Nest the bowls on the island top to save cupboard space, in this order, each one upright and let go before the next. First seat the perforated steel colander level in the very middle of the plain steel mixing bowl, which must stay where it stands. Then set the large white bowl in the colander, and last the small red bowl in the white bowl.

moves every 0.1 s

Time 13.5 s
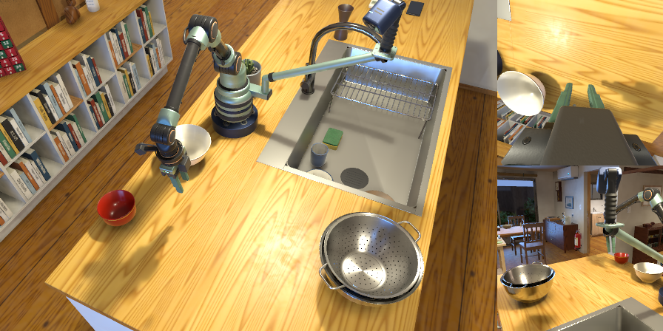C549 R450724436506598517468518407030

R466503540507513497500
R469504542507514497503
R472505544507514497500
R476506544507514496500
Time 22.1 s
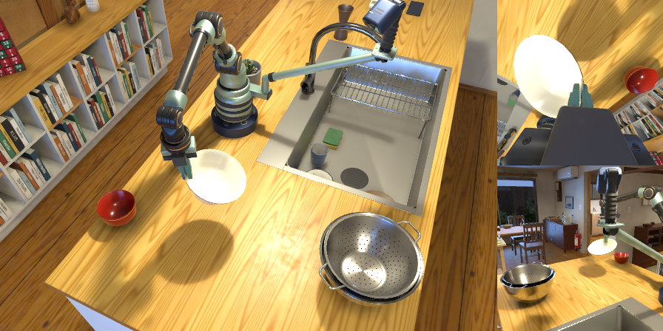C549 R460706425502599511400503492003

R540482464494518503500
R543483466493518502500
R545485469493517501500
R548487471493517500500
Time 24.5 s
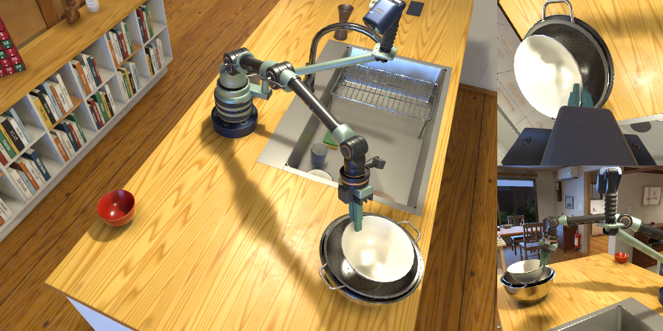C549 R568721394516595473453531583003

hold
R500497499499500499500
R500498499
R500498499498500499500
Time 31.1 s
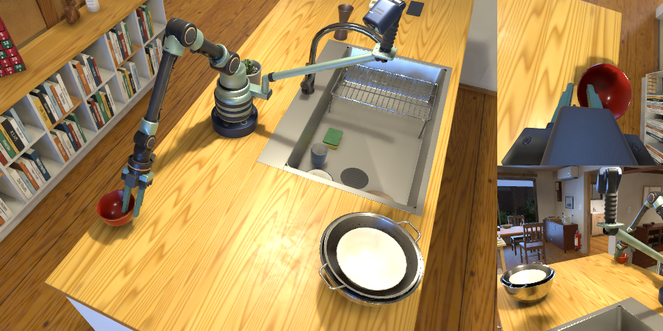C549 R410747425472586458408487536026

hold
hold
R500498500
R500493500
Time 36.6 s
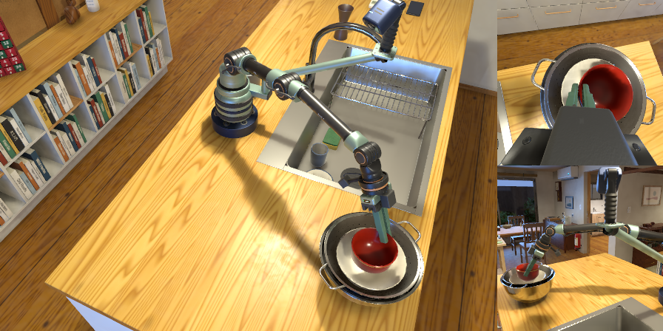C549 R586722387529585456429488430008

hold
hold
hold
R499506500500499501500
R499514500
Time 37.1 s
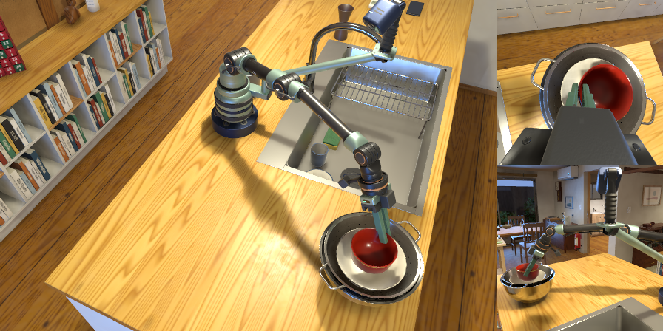C549 R586723387529585457430488430008

R500522500500499501500
R500525500500499501500
R500524500
R500519499
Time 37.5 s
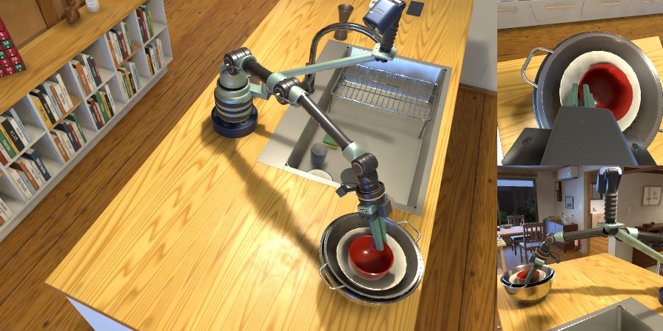C549 R586733387529586457431487429008

R500513499
R500509500499499500510
R499505500500499500505
R500501500500500500500
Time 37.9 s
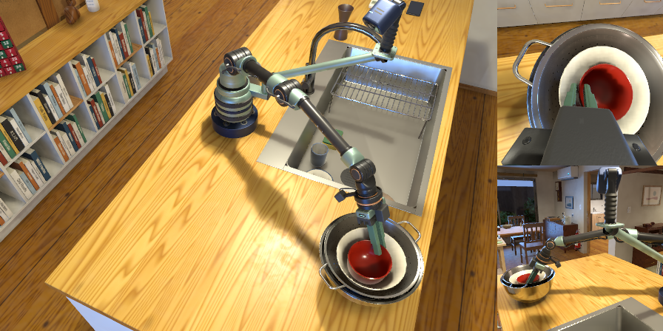C549 R586737387529586457431487428018

R500501500
hold
hold
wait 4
R501492501
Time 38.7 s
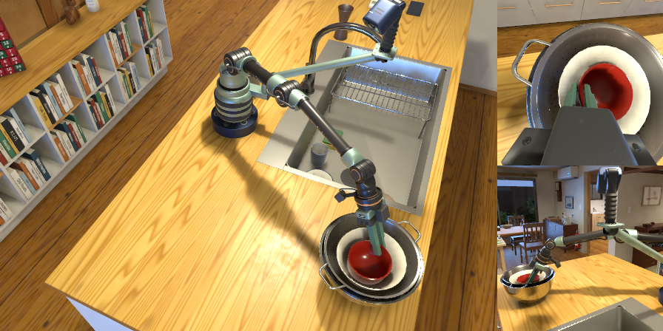C549 R586738387529586457431487429013

R502483502
R503474503500499500500
R502469504500499500529
R500461506
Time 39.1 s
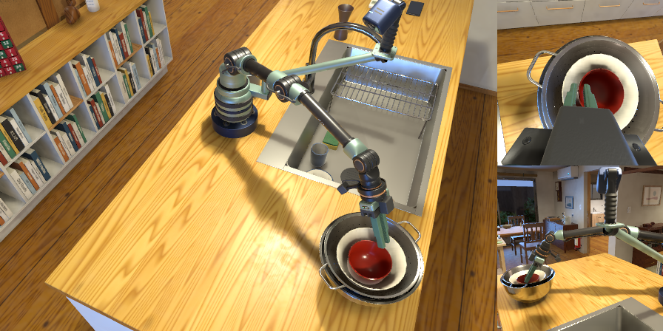C549 R587728388529585457432487428013

R497458508500500500540
R495459509500500500538
R495465509500500500527
R496474506
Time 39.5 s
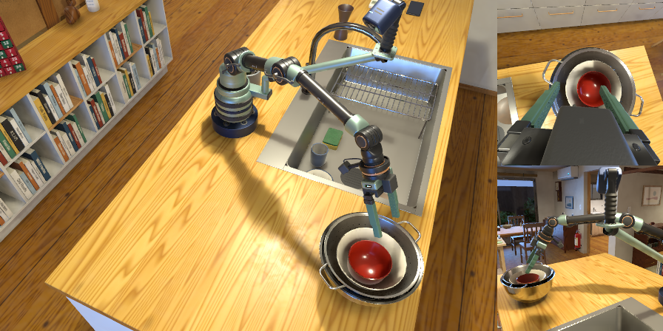C549 R585711391530585457432487428080

R497483504
R498491502
hold
hold
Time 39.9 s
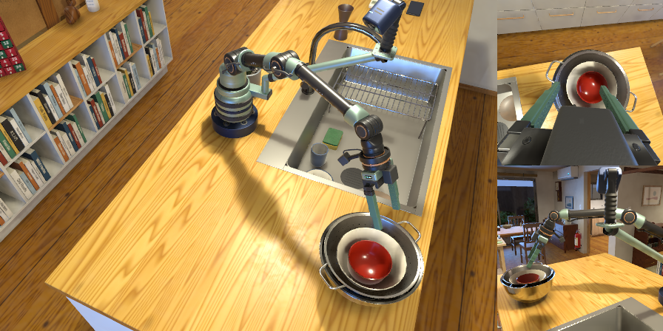C549 R584706393529585457432487428080

hold
hold
hold
hold
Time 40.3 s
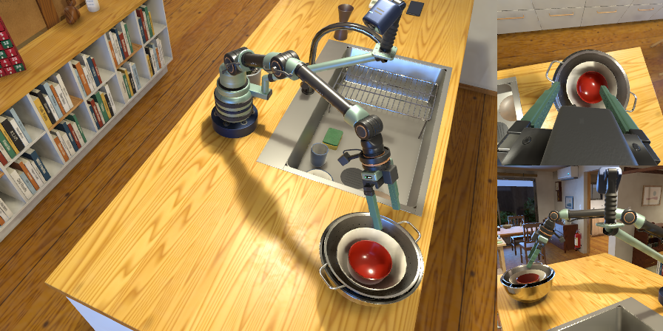C549 R584706393529585457432487428080

hold
hold
hold
hold
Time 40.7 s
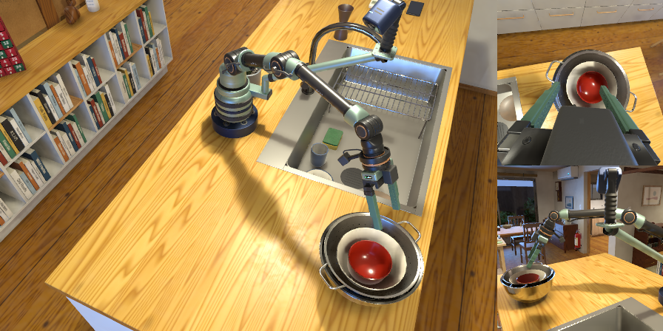C549 R584706393529585457432487428080

done
